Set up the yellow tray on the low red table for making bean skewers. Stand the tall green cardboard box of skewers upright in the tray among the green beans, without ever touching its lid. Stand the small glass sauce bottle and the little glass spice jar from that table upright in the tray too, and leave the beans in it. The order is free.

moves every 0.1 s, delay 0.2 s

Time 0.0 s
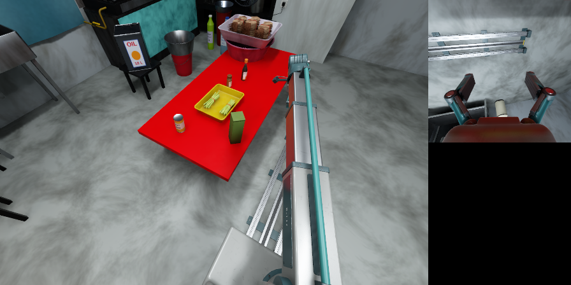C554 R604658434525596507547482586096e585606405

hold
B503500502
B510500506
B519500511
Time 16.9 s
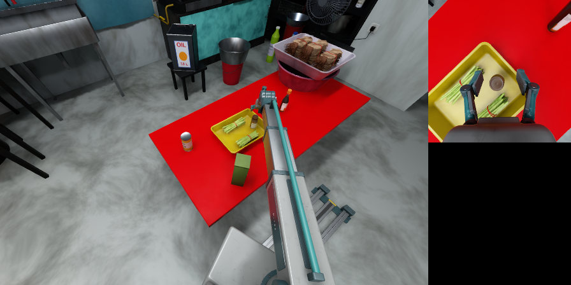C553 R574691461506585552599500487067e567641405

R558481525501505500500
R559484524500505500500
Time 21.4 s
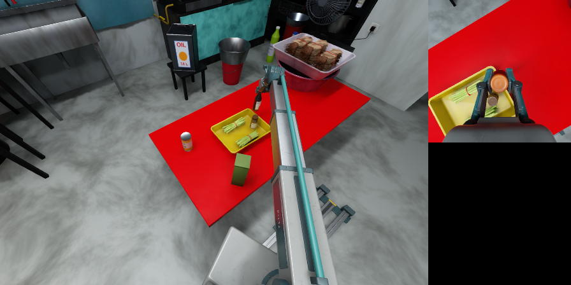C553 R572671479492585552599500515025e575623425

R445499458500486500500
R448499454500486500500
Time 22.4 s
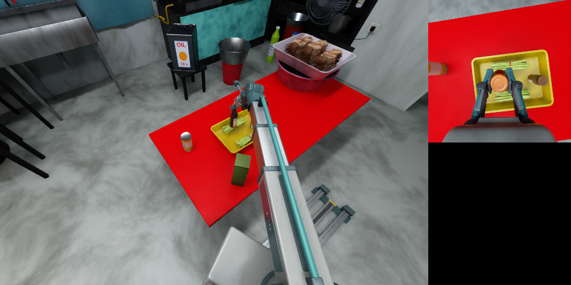C553 R531671439473585546586499551025e548622390

R488508480499492500500
hold
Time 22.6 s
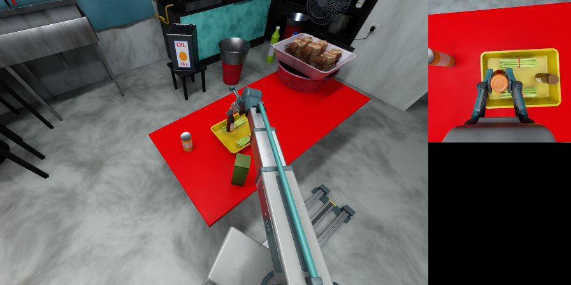C553 R526672431470584544582500557025e545623382

hold
hold
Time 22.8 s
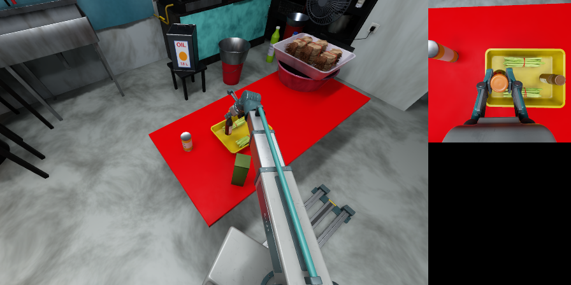C553 R524674428468585543580500560025e544625379

hold
R500511500
R500523499
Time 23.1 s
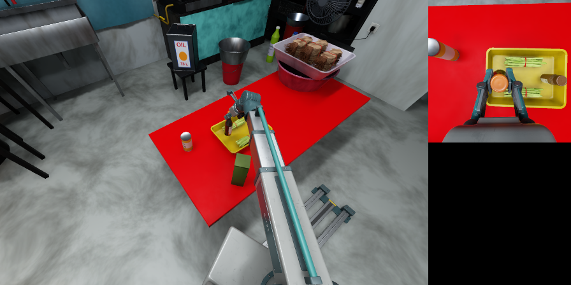C553 R524674428468585542579500561025e543625379

R500535499
R500539500
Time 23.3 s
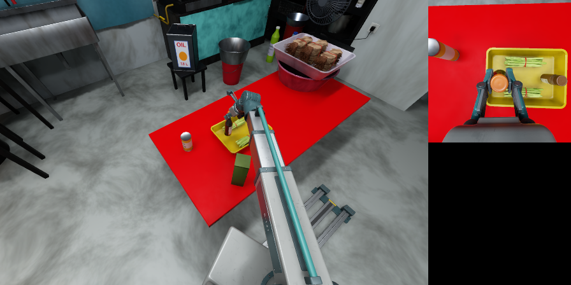C553 R524675428468585542579500561025e543626379

R501535500
R501527500
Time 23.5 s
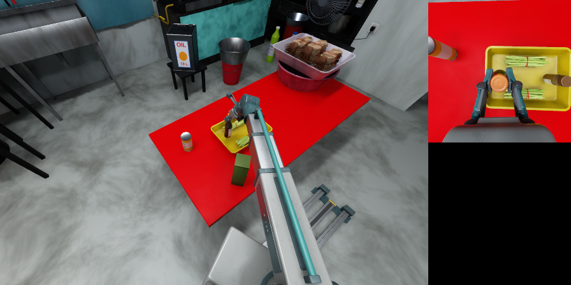C553 R524680428468585542579500561025e543630379

R501516499
hold
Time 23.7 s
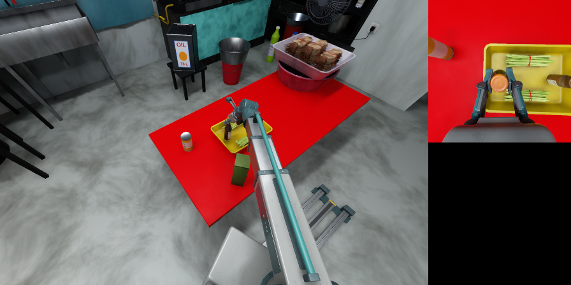C553 R524687428468585542579500561025e543636379

hold
hold
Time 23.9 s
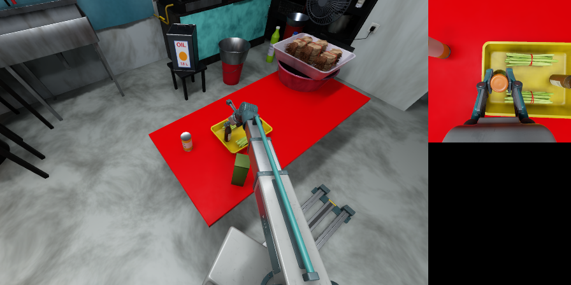C553 R524690428468585542579500561025e544639379

R500501500500500500533
hold
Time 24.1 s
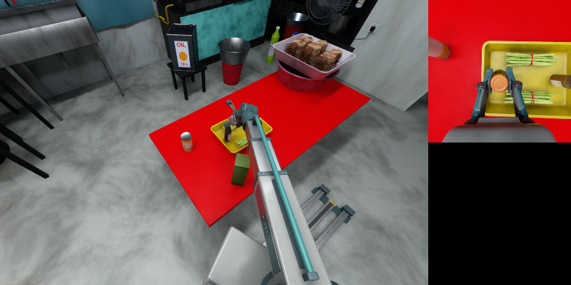C553 R524691428468585542579500561025e544639379

hold
hold
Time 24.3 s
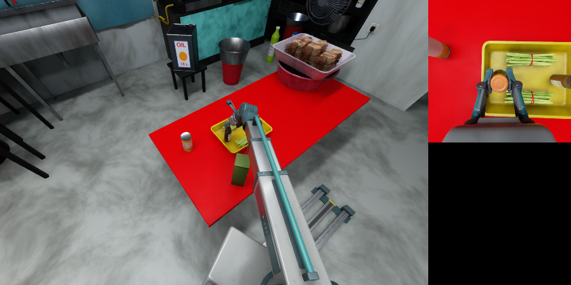C553 R524691428468585542579500561026e544639379

hold
hold
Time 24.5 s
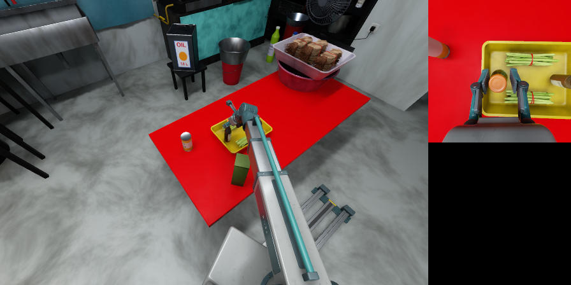C553 R524691428468585542579500561048e544639379

hold
hold
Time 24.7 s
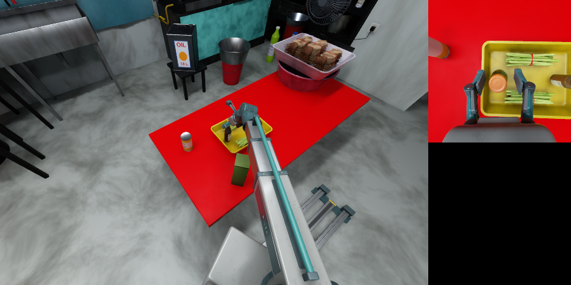C553 R524691428468585542579500561058e544639379

R506489493502498502500
R513478484503495503500
R525470470505492504500
R534469461506490505538
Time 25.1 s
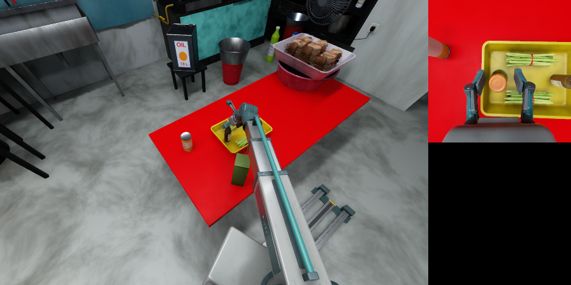C553 R524690428467585542579500561058e544639379

R541472453507488507500
R544476449507488507500
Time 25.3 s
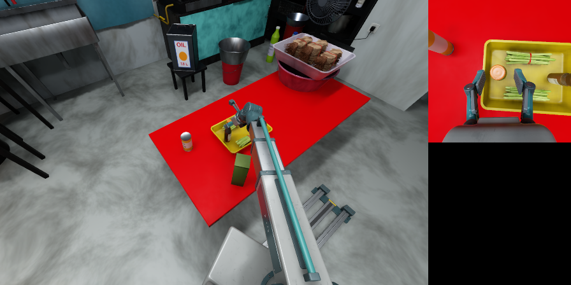C553 R528685424464583543576500565058e549636374

R544479447507487508500
R543479446507487508500
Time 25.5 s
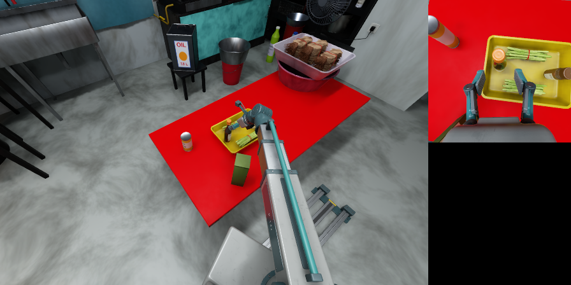C553 R534680416458580543572500569062e557633366

R541478445507485508500
R538478443506485508500
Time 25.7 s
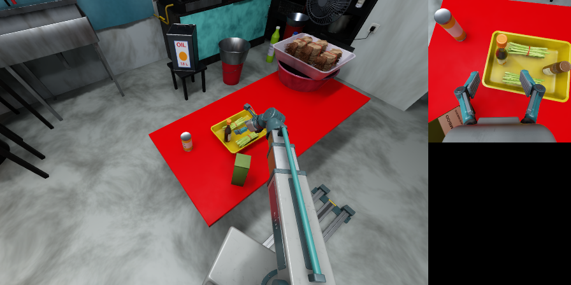C553 R542677407452576543567500574085e566631358

R533482439506484509500
R528489435505484509500
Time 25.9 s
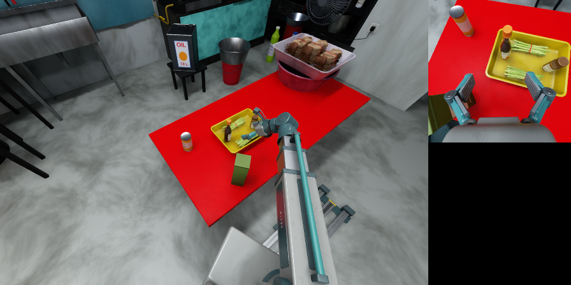C553 R549673398445572542561500579096e575630349

R521500432504484509500
R514510431504485509500
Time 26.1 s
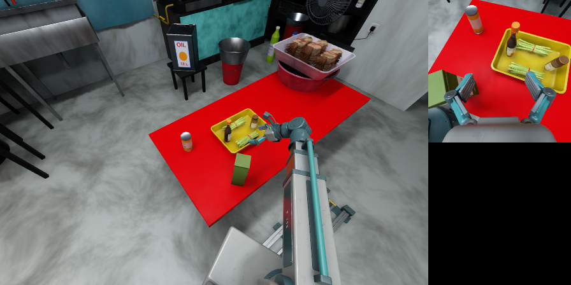C553 R555670388438567540553500585096e583629342

R507521432503486509500
R501527436503486509500
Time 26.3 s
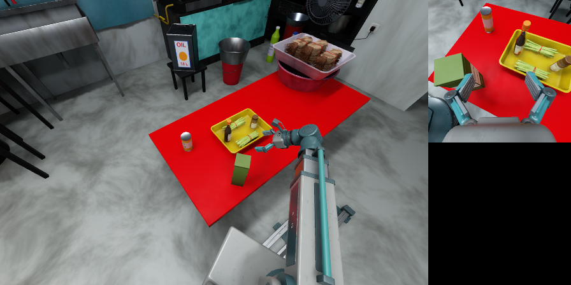C553 R559669377431563535545500589096e589631333

R494528451502487508500
R489525467502488507500
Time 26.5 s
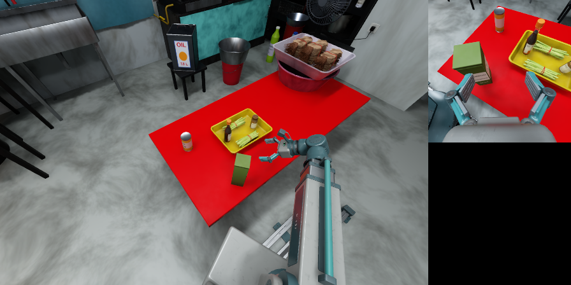C553 R560671365425558531538500592096e593635325

R490517483501492505500
hold
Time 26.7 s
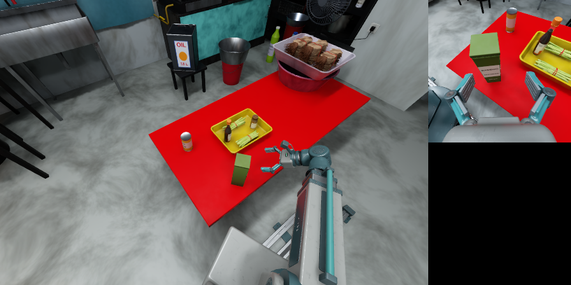C553 R560676356420554526531500595096e594641319

R497503498
hold
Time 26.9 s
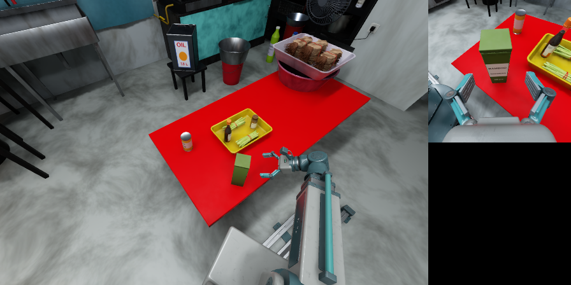C553 R558680352417550522526499597096e594645318

hold
hold
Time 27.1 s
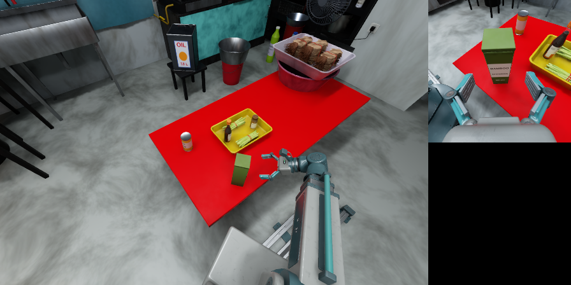C553 R557680351416550521525500597096e594646318

R492505502
R483510504
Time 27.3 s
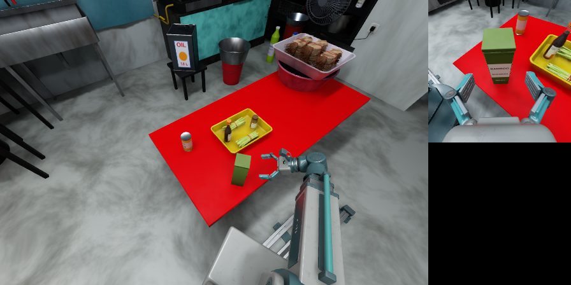C553 R557680351416550521524500597096e594646318

R471517506
R464521508
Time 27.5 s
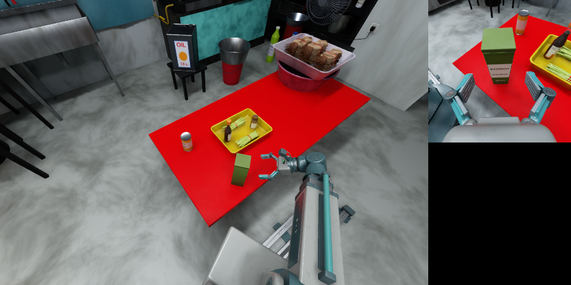C553 R556681352416550521524500597096e594646318

R463522509500499500500
R466521508
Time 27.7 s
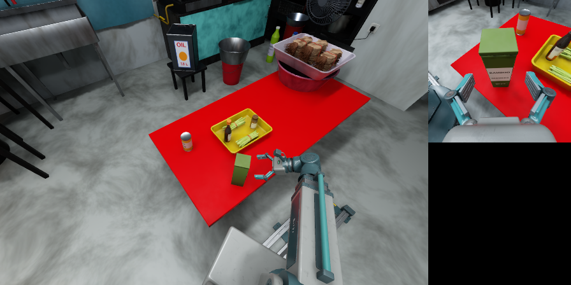C553 R551684353416550521524500597096e590648319

R472517507
R478513505500500500467
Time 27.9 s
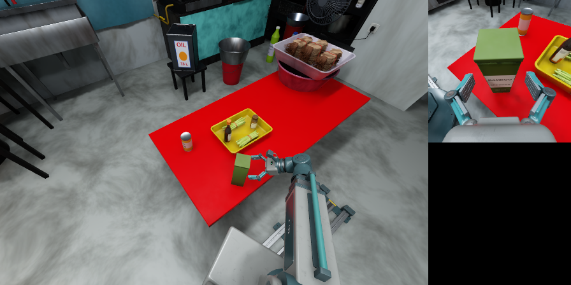C553 R545688354416550521524500597096e585651320

R486508503
R492505502
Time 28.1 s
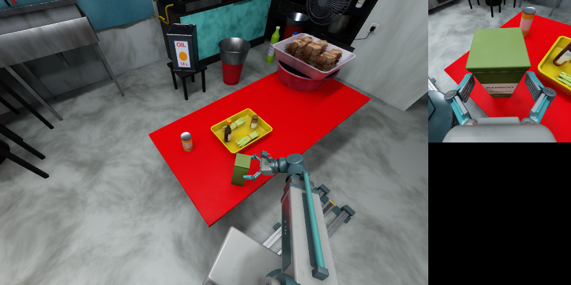C553 R540691356416550520523500597096e581654321

hold
hold
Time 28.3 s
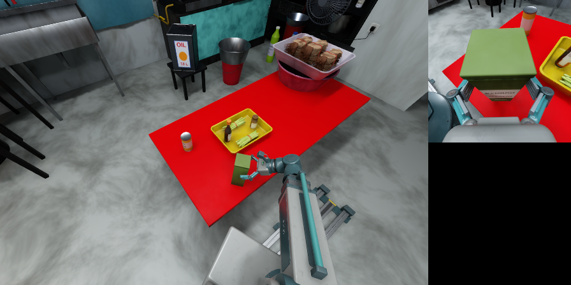C553 R538692356416550520523500597089e579655322

hold
hold
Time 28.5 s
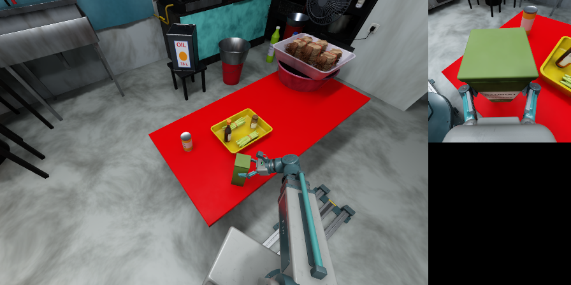C553 R537692356416550520523500597067e578655322

hold
R500500500500500500494
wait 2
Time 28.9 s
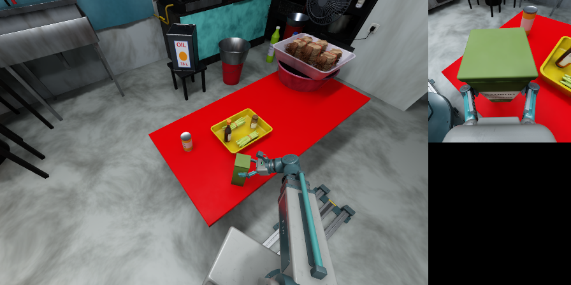C553 R537692356416550520523500597067e578655322

R501488505500504500500
R503476511500507500500
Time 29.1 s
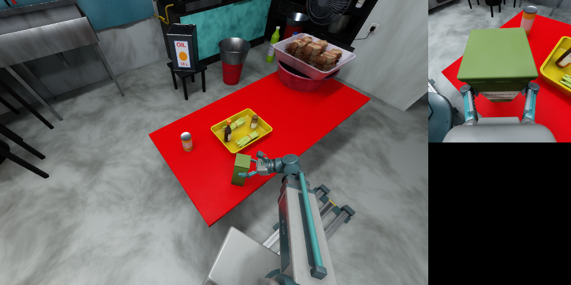C553 R537692356416550520523500597067e578655322

R507464525500511500500
R511460538500513500500
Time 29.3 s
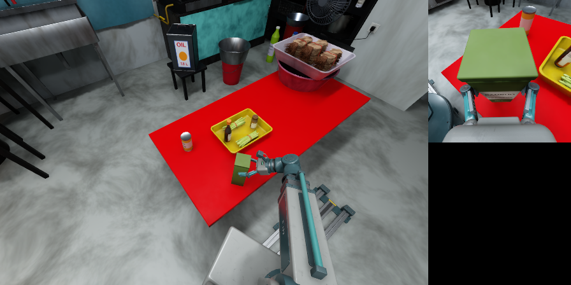C553 R537691357416550522525500597067e578655322

R515462551500515500500
R516467558500515501500
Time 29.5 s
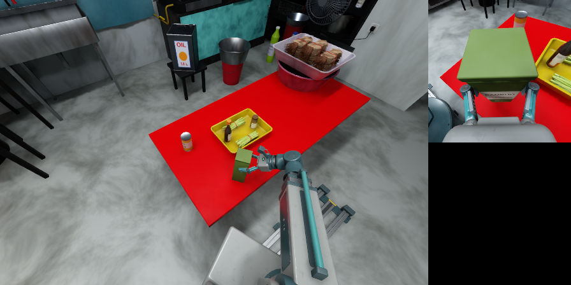C553 R539685361418550527531500595067e578650322

R517474563501515501500
R517480565501515501500
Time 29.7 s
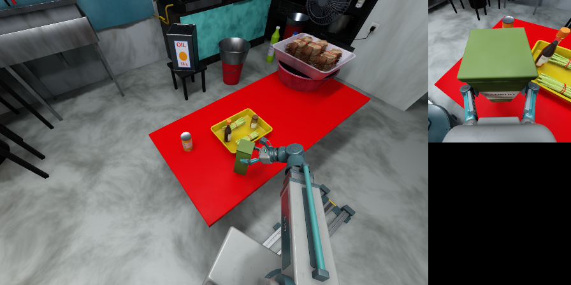C553 R541678370421551534539500592067e579645326

R517486567501516500500
R516491567500517500500
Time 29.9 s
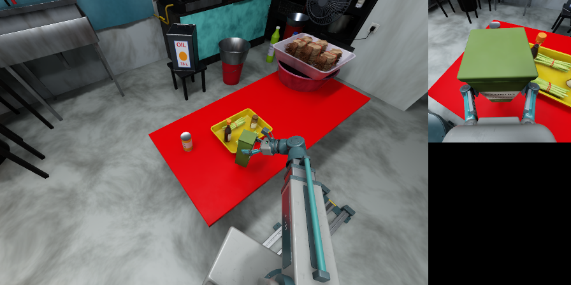C553 R544674380424550540547500588067e580641332

R513495569500517500500
R510498569500516501500
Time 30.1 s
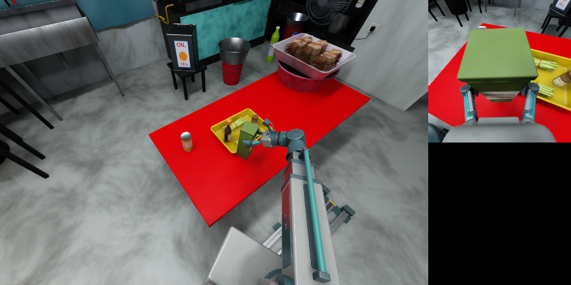C553 R547672392428550547555500584067e581640339

R505499570501515500500
R501500569501514500500
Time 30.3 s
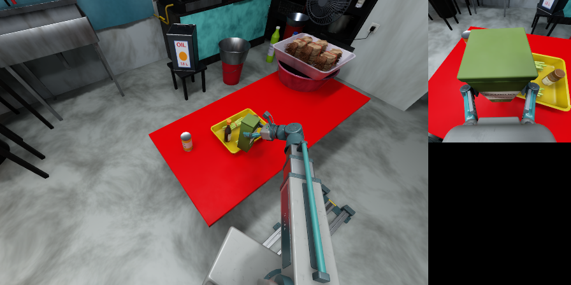C553 R549671403433551554563500578067e581639347

R498500569501514500500
R496502566500514500500
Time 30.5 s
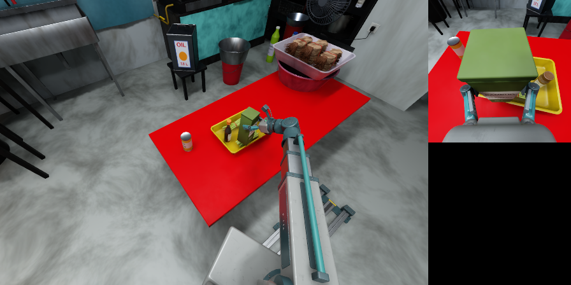C553 R550671415437550559569500573067e580639355

R496506555500514500500
R496510540500512500500
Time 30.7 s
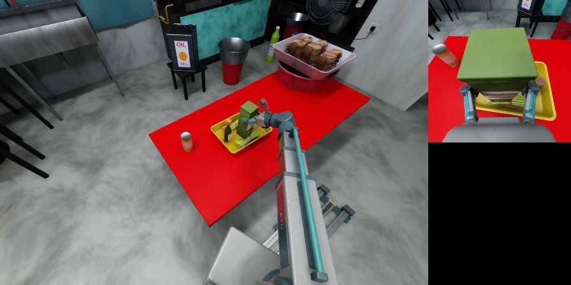C553 R549672426442550564574500567067e578640363

R498508523
R499505510500504500500
